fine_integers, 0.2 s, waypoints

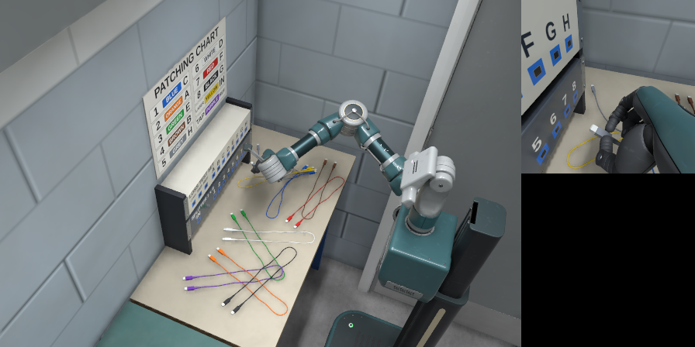R 622 -183 123, 52 -11 -84, -9 -99 7, 1, tips 18 35 107, 19 55 108, 6 46 62, -10 43 56, -22 42 51. Base. Camera 166 935 1345, 25 -65 -72, -92 -40 4
62164,-18307,12306,29257,-1028,8387,74,1808,3467,10679,1862,5523,10813,636,4560,6200,-995,4340,5562,-2183,4191,5101,0,0,0

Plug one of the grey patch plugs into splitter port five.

64048,-14516,11535,29500,250,8491,52,1914,4217,10267,1949,4897,10413,637,4515,6240,-1008,4337,5562,-2125,4120,5124,-3,2,1
